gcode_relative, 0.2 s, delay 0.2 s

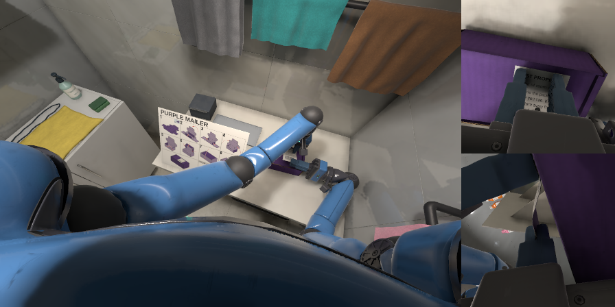R 443 -211 87, 24 97 -2, -16 1 -99, 0. L 516 -204 78, 0 0 -100, -12 -99 0, 27. Base. Camera 94 10 749, 47 7 -88, 15 -99 0

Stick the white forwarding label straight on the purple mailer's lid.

T1 G91 G1 X0.0 Y0.0 Z0.0 A0.0 B0.0 C0.0 S0.2
T2 G91 G1 X-0.1 Y0.1 Z-0.8
